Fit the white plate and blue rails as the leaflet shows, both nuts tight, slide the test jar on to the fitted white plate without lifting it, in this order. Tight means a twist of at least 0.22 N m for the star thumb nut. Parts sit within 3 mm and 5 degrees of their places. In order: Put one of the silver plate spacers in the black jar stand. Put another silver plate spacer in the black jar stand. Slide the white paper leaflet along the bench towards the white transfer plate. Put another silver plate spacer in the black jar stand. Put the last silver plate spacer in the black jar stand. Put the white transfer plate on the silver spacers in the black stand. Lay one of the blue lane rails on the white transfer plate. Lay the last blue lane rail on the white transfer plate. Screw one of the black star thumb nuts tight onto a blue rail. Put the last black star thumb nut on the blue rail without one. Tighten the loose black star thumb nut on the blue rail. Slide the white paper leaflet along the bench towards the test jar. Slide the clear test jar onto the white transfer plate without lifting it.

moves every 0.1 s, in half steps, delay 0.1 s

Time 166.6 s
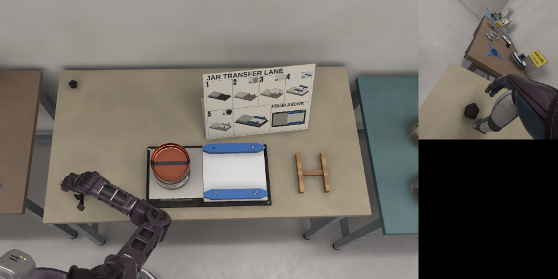C568 R386887360500600500406500533054t512506604i520572605m506572605r492534555l482533550e465839319

hold
R497522499t500504500i500498500m500498500
R497542497t500509500i499495500m500496500r500500499l500500499
R499552496t500504500i500498500m500499500r499500500l501500500
R499546496t500499500r500500501
R499538496r500500501
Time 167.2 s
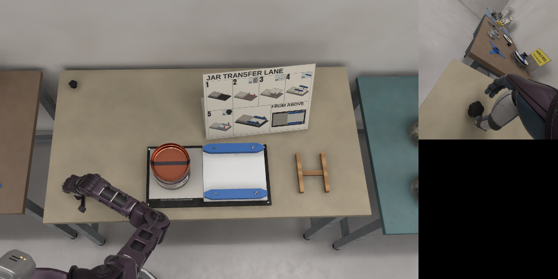C568 R386893360500600500406500533045t513512604i520569605m506570605r492534555l482533549e463841318

R499528496i500501500
R497516499
hold
hold
hold
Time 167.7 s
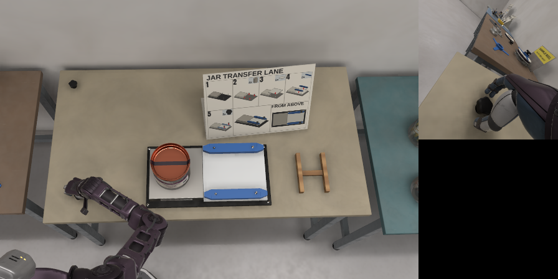C568 R386899359500600500406500533050t512508604i520570605m506571605r492534556l483533550e462842317

Rt500506500i500495500m500495500
hold
Ri500495500
Rt500504500i500495500m500495500
Rt500504500i500495500m500495500
Ri500495500m500495500
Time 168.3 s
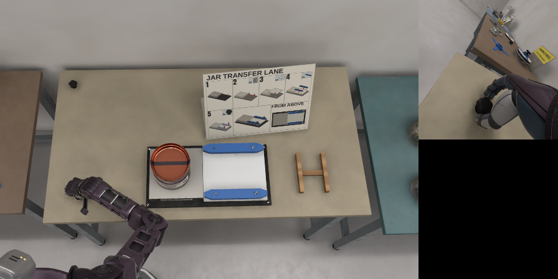C568 R386899359500600500406500533039t513514604i520565605m506566605r492534556l483533550e462842317

Rt500504500i500496500m500495500
Rt500504500i500496500m500495500
Rt500499500i500496500m500495500
Rt500502500i500499500m500499500
R499500498t501510498i499497499m499497498r500500498l500500499
Rt502518496i499495499m499495498l500500498
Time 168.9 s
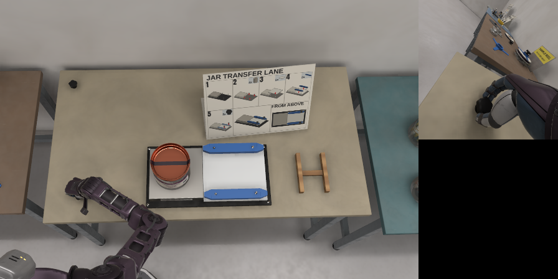C568 R386899359500600500406500533031t512516605i520558605m506559606r492534556l483533550e462842317

Rt502519495i499493498m499492497r500500497
Rt501515497m500492498l500500498
R497492499t500511498m500493498r500500498l500500498
R497478499i499494499r500500498
R497464499500498500500t500512497r500500498l501500498
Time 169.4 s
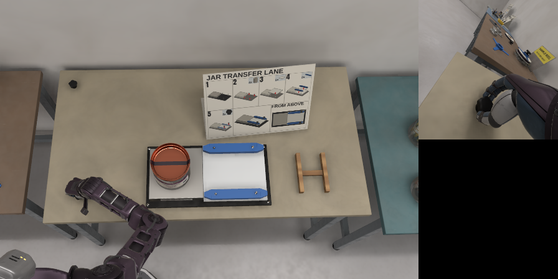C568 R386899359500600500406500533028t513519604i520559605m505559605r492534553l482533548e462842317

R497456499r500500498e513482517
R497454499
R499458498r500500498l500500498
R497470499
R497486499
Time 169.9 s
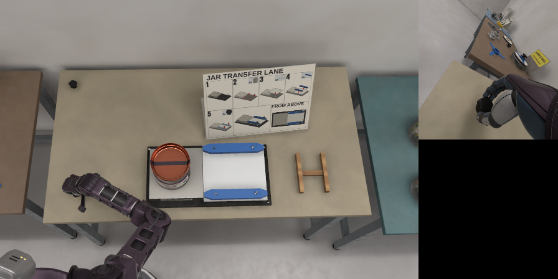C568 R386889359500600500405500532028t512519604i520558605m505559605r492534550l483533545e465839319

hold
Rr500501499l500501499
hold
R499496503499500498500
R502482523500500494500
R507466547500500489500r500501499l500501500
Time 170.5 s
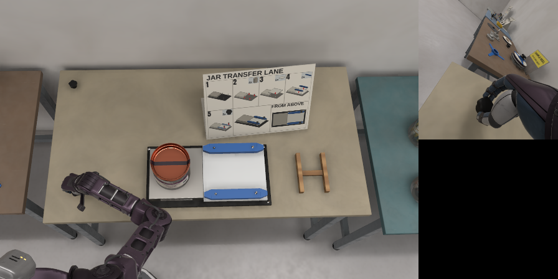C568 R386887360501600500405501532028t512519604i520558605m505559605r492534548l482534543e465838320

R516454569501500485500
R523448581502502482500
R531448587502502482500
R536450587502502482500t501513497r499501499
R543456584501500485500t501515497i499493499m500492498
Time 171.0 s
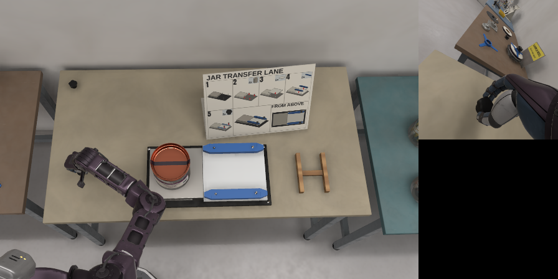C568 R392876378514599500407513533028t512519604i520558605m505559605r492535547l482535543e461829330

R547464578501500487500t501517496i499492498
R547474567502500489500t501518496m500491497
R546482553
R538488537500502496500
R530494523501502497500
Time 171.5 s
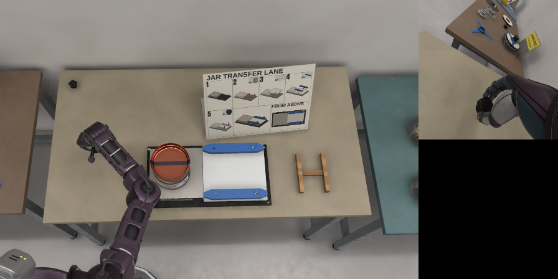C568 R403869395522597501408521533027t512519604i519558605m505559605r491536547l482535543e457819337

R515498511t501515496i500493498m500492497
Rt501512497i500495499m500494498
hold
hold
B501498499
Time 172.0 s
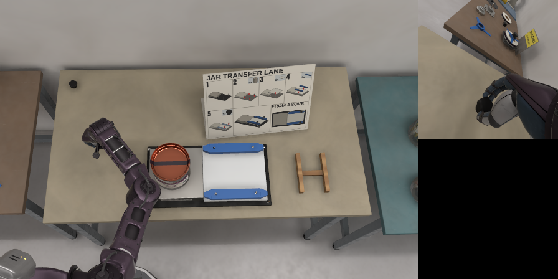C568 R407868398523597501409522534028t512519604i520558605m505559605r491536547l482535543e457817338

B504491495
B509481489
B514471483
B519462478
R507500501 B522455474
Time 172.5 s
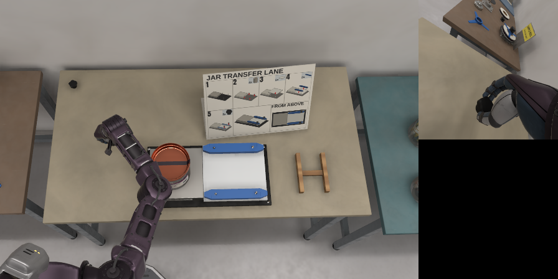C568 R422868403524597500410522538028t512519604i520558605m505559605r491536547l482535543e467817341

B524450471
B526445468
B528441466
B528440465
B527440465
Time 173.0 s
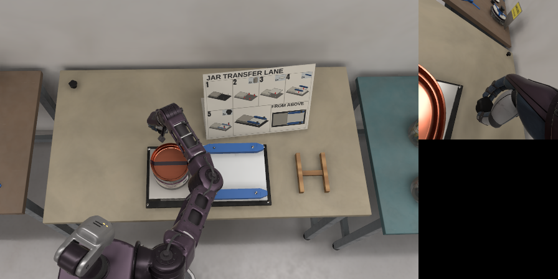C568 R469868415523597497415522548028t512519604i520558605m505559605r491536547l482535543e505817348

B526443467
B525447469
B523453472
B520459476
B515468482
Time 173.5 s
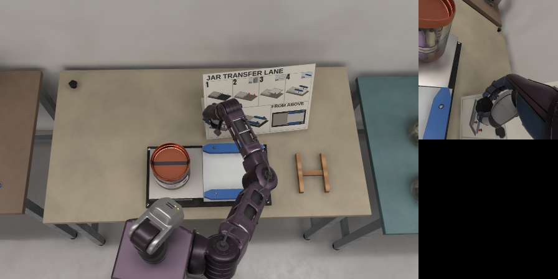C568 R517868421523597495421521558028t512519604i520558605m505559605r491536547l482535543e545817350

B511477487
B507487492
hold
hold
Rt502512497i499494498
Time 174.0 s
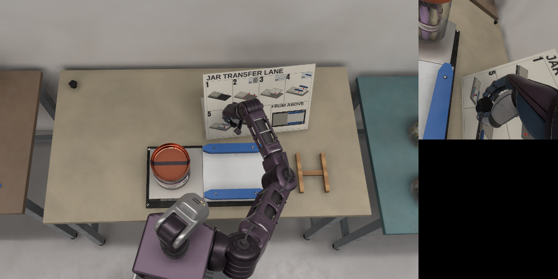C568 R531868422522597494423521560028t512519604i520558605m505559605r491536547l482535543e560817350

hold
hold
hold
hold
hold
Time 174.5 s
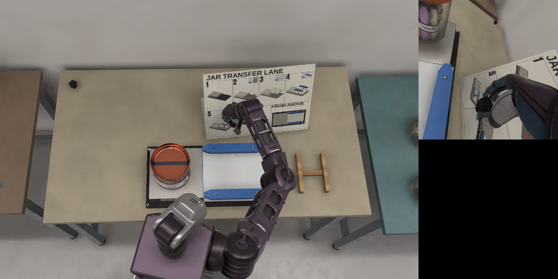C568 R531868422522597494423521560028t513519604i520558605m505559605r491536547l482535543e560817350

R527502496501500502500
R562508491502502506500
R585522472504502515500
R584530451506502521500
R564532436506502523500
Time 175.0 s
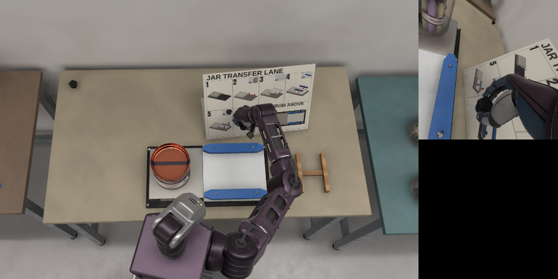C568 R543871419516599495423515561028t513519604i520558605m505559605r491536547l482535543e565819345

R543530432505502522500t501513497m500493498
R520524442504500517500t500512498
R510516456503500513500
R503508475502500509500
Rm500494498
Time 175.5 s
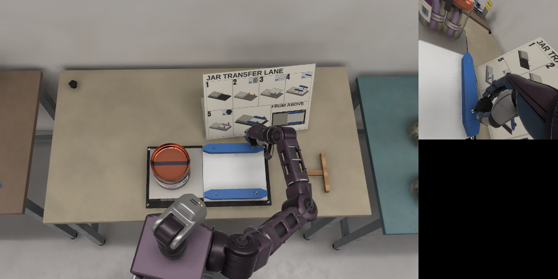C568 R551877406500600499422501562028t512518604i520558605m505559605r491536547l482535543e576825329

hold
Rt501513497
hold
R497500500
R497504500
R497506500
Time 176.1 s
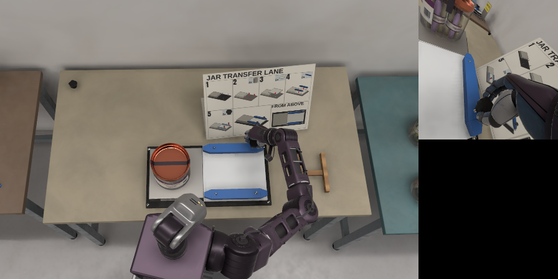C568 R551878405499600499422500562028t512519604i520558605m505559605r491536547l482535543e577826328

R499510498
R499510498
R499510498
R497510500
R497510500
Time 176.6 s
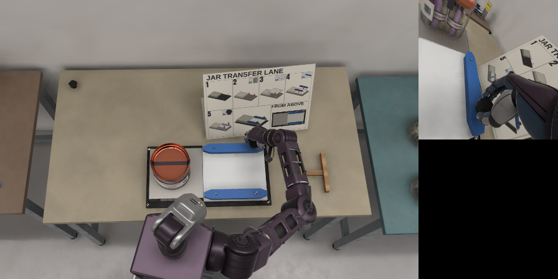C568 R551881405499600499422500562028t512519604i520558605m505559605r491536547l482535543e576827328

R497508500
hold
R497498500t502516496i498493499m500493498
hold
hold
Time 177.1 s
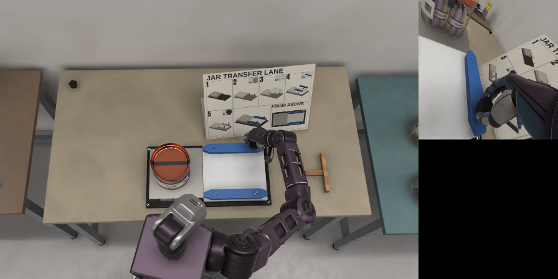C568 R551882405499600499422500562027t512519604i520558605m505559605r491536547l482535543e575827328

hold
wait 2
R498500501499544498500t501513497i499495498m500494498
R497500503499586498500e510526451
R497500500500610500500t500515496i499494498m500494498
R497500500501614502500t501518496i499493499m500492498e477550459
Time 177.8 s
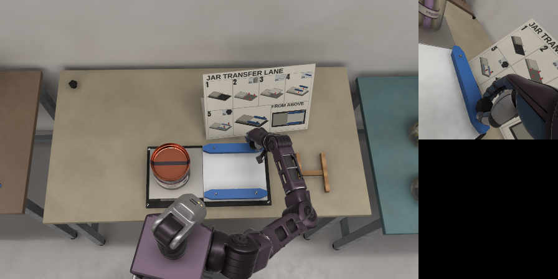C568 R551882405500600498441501581028t513518604i519558605m506559605r491536547l482535543e577829324

R497500503502616499500t502518495
R497500503502614499500i499492498m499491497e446550497
R498500501502584499500
R497500500502542499500
R499500498
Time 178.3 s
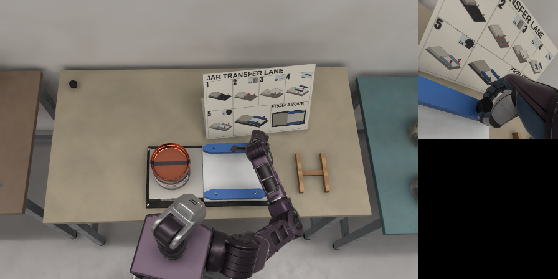C568 R551882406498600500530500595027t511519604i519557605m505559605r491536547l482535543e568840319

Rt504513497i500495499m500493498
Rt504512497
hold
Ri499495499
hold
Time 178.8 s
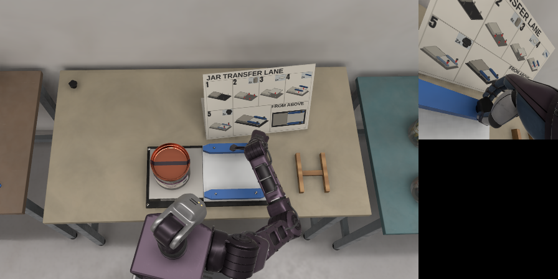C568 R551882406499600500532500595027t512519604i520558605m505559605r491536547l482535543e567841319

R496502498
hold
Rt502513497i499494499
Rt502515497i499493499m500492498
Rt502517496i499492498m500491497
R497500500t501510498i499495499m500495499
R498500501t500501500i500499500m500499500
R501502507t500498500i500502500m500502500
R503502513t500496500i500504500m500504500
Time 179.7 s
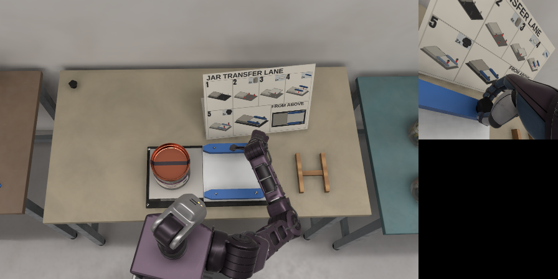C568 R551882406499600500532500595029t512518604i519558605m505559605r491536547l482535543e567841319

R500502523500498500500t501493500i500510500m500509500r500499501l500499501
R487500538500494500500t501488500i500514500m500513500l500500502
R482500551500490500500t501491500r500498505l500499503
R491498556502488499500t502495500r500499504l501498504
R510498548502486499500t501501500l501498504
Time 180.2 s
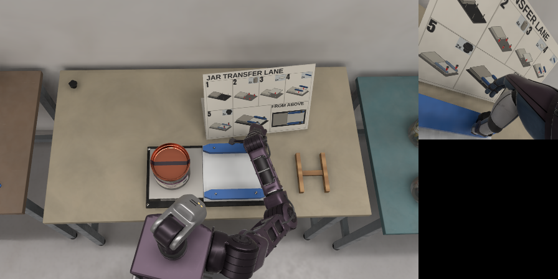C568 R549882414498600500528501596061t513499604i519572605m506573605r491534550l481534545e564840325

R533500528502486499500t499504500r500500502
R542500505500486500500t497506500r500500502l500499502
R541500477500488500500t493506500l500500502
R527502457500486500500r500500502
R502504445500486500500t489494500
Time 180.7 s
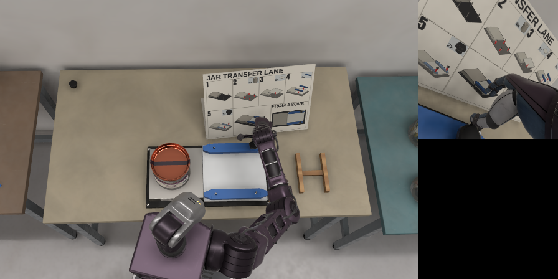C568 R555882418498600500517500599048t520513604i519573605m506574605r491534553l482532549e566836329

R476506448499486498500t490487500r500500502
R449504469500486500500t497483500
R441502496500486500500t502486499
R449500526500486500500t507492500
R470500542500486500500t510499501
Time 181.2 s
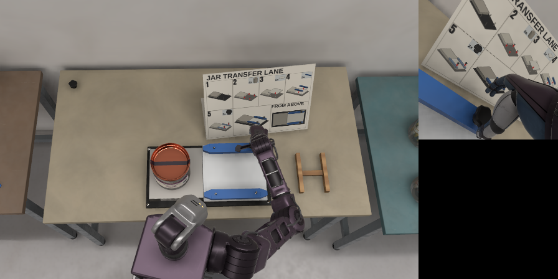C568 R549882411499600500505500600063t503498603i519573605m506574605r491534555l482533550e569838323

R498498548500486500500t509504501
R524500537500488500500t504507501
R542500517500488500500t499508500
R545500489502486499500t494508500
R535500464502486499500t493504500
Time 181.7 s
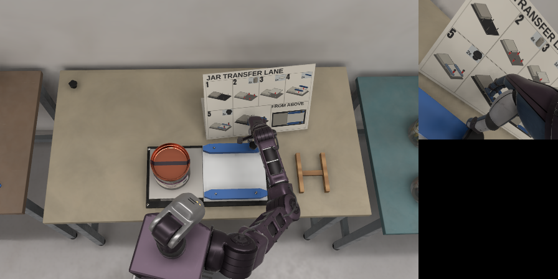C568 R551882419499600499494501600056t523505604i519573605m506574605r491534555l482533550e566834331

R516504449500486500500t491496500e539496459
R488506443499486498500t489488500
R462506453497486500500t493480501
R441504478498486501500t500478501
R441502509500486500500t507485500
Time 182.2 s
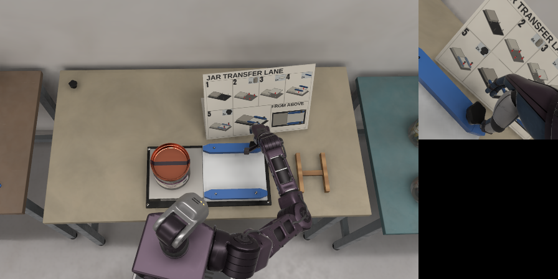C568 R551882410499600499483501599056t501506603i519573605m506574605r491534555l482533550e573833323

R456500535500486500500t510495501
R484500547501486502500t510502501
R515500544501488502500t506507501
R535500528500488500500t500509501
R547500501502486499500t495509501
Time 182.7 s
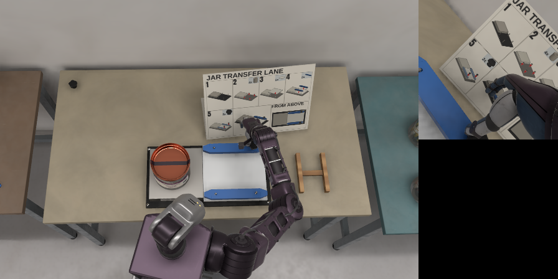C568 R546882418498600499472500596064t523497604i519573605m506574605r491534555l482533550e568832331

R544502475502486499500t491505501
R528504452499486498500t489498500
R502506442499484498500t489489500
R475508446499484498500t491481500
R450506463498486501500t498477500
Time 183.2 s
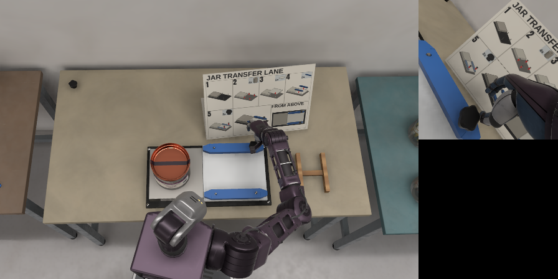C568 R552882413500600500462500592042t506519603i519573605m506574605r491534555l482533550e573831327

R437504492498486501500t505482500
R444500520500486500500t510492500
R466500543500488500500t513500501
R496498552501488502500t510508502
R524498542501486502500t503514502
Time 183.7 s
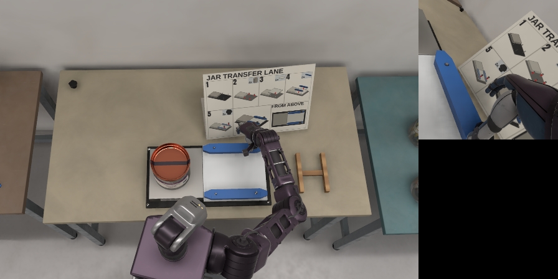C568 R543883413499600499452501588073t518488602i519573605m506574605r491534555l482533550e570832330

R543500519500486500500t497514501
R551500490502486499500t489511501
R543504461500486500500t486503500
R519506441499484498500t485494500
R496508441499484498500t483482501
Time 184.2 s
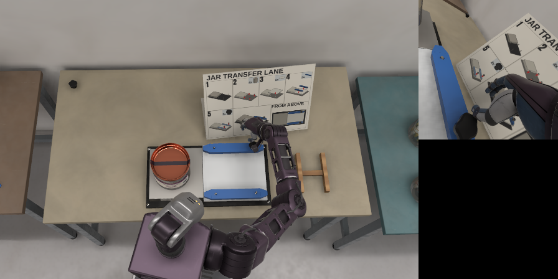C568 R548882415498600500443499582035t525526601i519573605m506574605r491534555l482533550e570829333

R475510453499484498500t483472502
R462512474499486498500t488465503
R459512500497486500500t494461502
R472514520497486500500t500461500
R498514532497486500500t505466498
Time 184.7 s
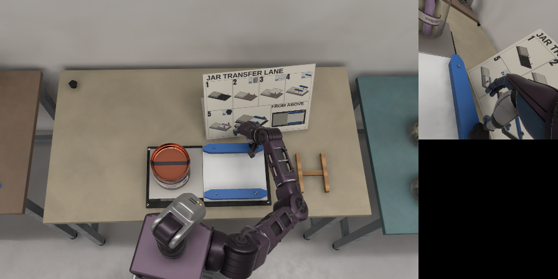C568 R541881412499600500433500574046t500515602i519573605m506574605r491534555l482533550e571830330

R522512531497488500500t508475497
R545510515498488501500t508483497
R557508490501488502500t504488497
R555508463502486499500t498490497
R540510442499486498500t493487497
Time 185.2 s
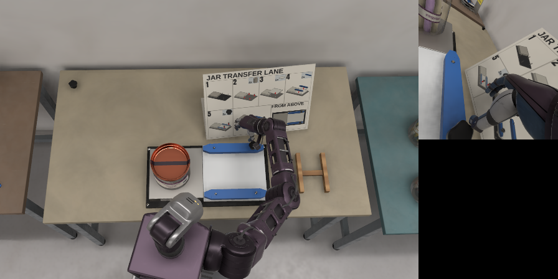C568 R544881417499600499426500567050t522511604i519573605m506574605r491534555l482533550e566827338

R516512433499486498500t491479498
R491514438500486500500t493472499
R471514457497486500500
R464514480496486501500
R468512508497486500500
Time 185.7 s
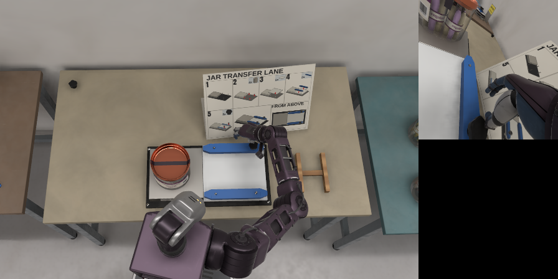C568 R542881409500600500418500557039t499522599i519573605m506574605r491534555l482533550e571829331

R484512525497488500500t517476502
R512510531497488500500t518482501
R534510524498488501500t518488500
R550508501498488501500t512489499
R552508476500488500500
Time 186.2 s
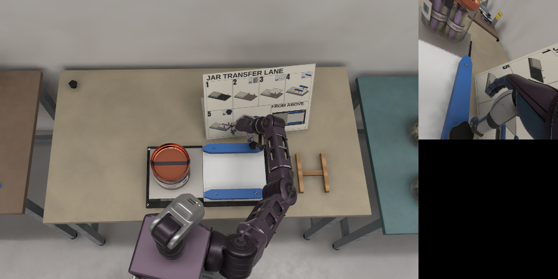C568 R541882415500600499412500548054t522508602i519573605m506574605r491534555l482533550e563826342

R545510451500488500500t502484498
R538510439500488500500t500477499
R540512445t499472500e540506460
R545512457t502467501
hold
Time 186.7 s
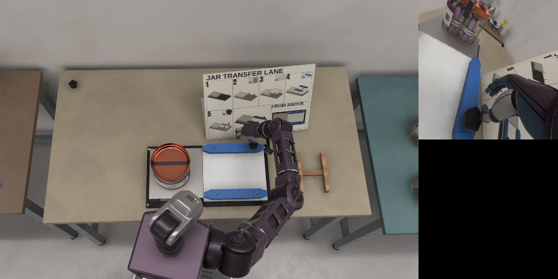C568 R546881410499600500408499540028t513533598i519573605m506574605r491534555l482533550e568826337

Rt508459503
Rt509458504
Rt511458504
Rt512457504i500502500m500501500
R531498475t512454504i500503500m500502500
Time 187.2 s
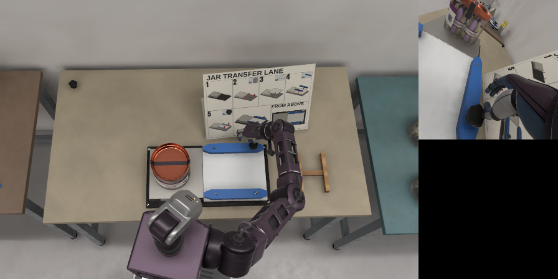C568 R547882409499600500408498539024t512537596i519573605m506574605r491534555l482533550e570826336

R531488475
R531474475
R531462475t513454504
R522468477t509464500e521480494
R500484497t494498501e509482505
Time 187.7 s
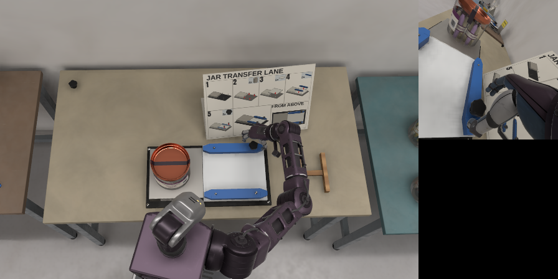C568 R551878406500600499409500540062t521502603i519576605m506575605r491534555l482533550e573825333

R491494508t490508503
hold
Rt495506501
hold
hold
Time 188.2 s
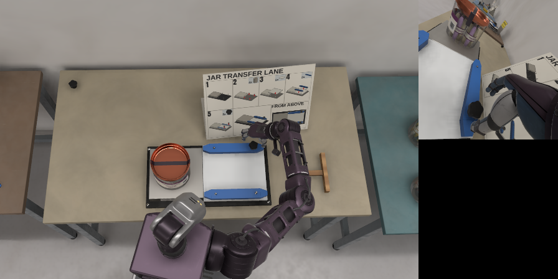C568 R551875406500600499408500540061t514502605i519576605m506575605r491534555l482533550e574822334

hold
hold
R496498501
hold
hold
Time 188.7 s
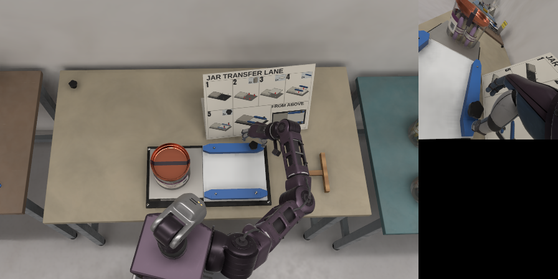C568 R551875406499600499408500540060t513503604i519576605m506575605r491534555l482533550e574822334

R499516496
R499534496
R499538496
R499530496
R497516497
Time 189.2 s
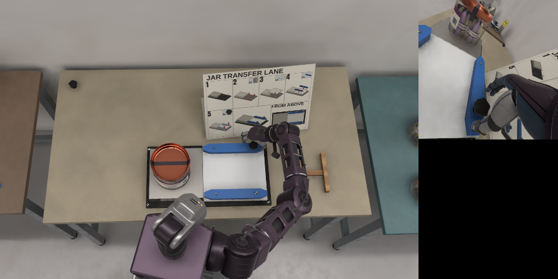C568 R551881405499600499408500540060t513503604i519576605m506575605r491534555l482533550e573824335

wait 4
R499498498
hold
R502496499
hold
R499498498
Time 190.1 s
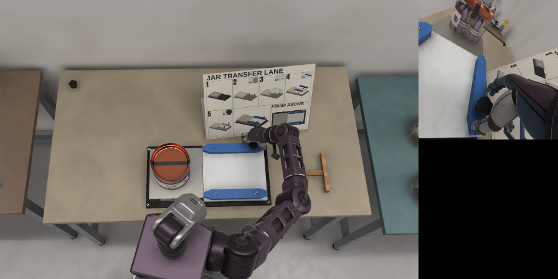C568 R551883405499600499408500540060t513503604i519576605m506575605r491534555l482533550e572825335

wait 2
Rt500506500i500495500m500495500
hold
Ri500495500m500495500
Rt500505500i500495500m500495500
Rt500505500i500495500m500495500
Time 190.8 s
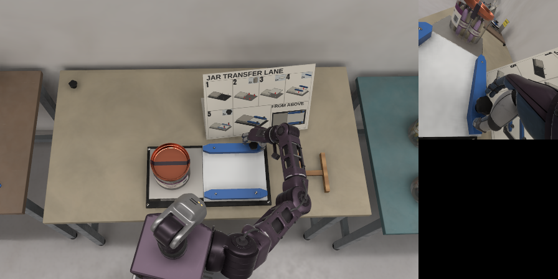C568 R552882405499600499408500540052t513508604i519572605m506571605r491534555l482533550e572825334

Ri500495500m500495500
Rt500504500i500495500m500495500
Rt500504500i500495500m500495500
Ri500495500m500495500
Rt500504500i500495500m500495500
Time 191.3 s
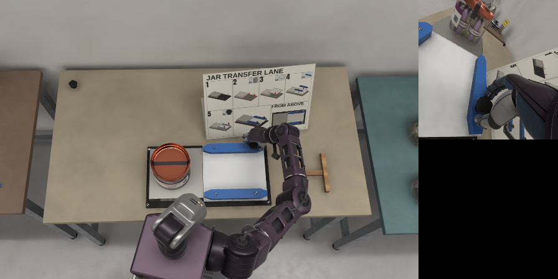C568 R552882405499600499408500540037t513514604i519564605m505564605r491534555l482533550e572825334

Rt500504500i500495500m500495500
Rt500504500i500495500m500495500
Rt499500500i500499500m500499500
Rt501514497i500494498m500494497r500500499l501500499
Rt502527491i499487496m499487494r500500497l501500498
Rt504536485i498482494m499483492
R497498497500514500500t504534486m499483493l501500498
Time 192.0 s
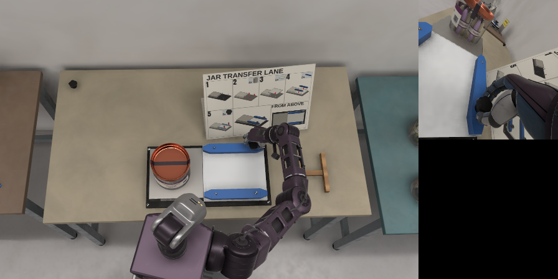C568 R552882405499600499408500540028t513519604i520559605m505559605r491534554l482533549e572825335

R497498497500540500500t505534486i497481494m499482493r500500498l501500498
R497498500500562500500r500500498
R499498498500570500500r500500498l500500498
R500498500502564499500t510534485i498482494m500481492r500500498l500500498
R501498502502546499500
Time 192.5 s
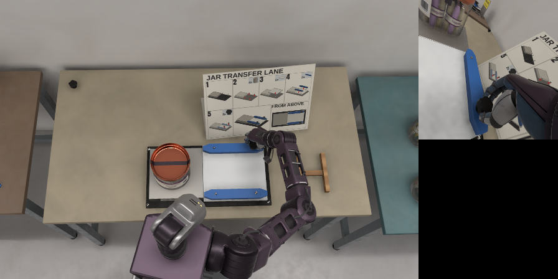C568 R551882405499600499424500565026t508520604i520558605m504559605r492534551l483533547e576827327

R501498502500532500500t513534485r500500498l500500498
R501498502500526500500
R500498500500526500500t515535485r500501498l500501499
R499500498500496500500
Rt517535484l500501499
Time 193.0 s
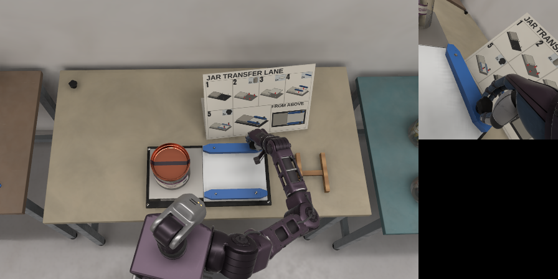C568 R551882405499600499451500587025t506520604i521557605m505559605r492534549l482533544e578829322

R500500500
hold
Rt507534485r500501499l500501499
Rt505525491i497487496m500486495l500501500
Rt501508498i499496499m500496499r499500500l500500501
Rt500499500i500501500m500501500r500499501l500499501
Rt500497500i501503500m500503500l500499500
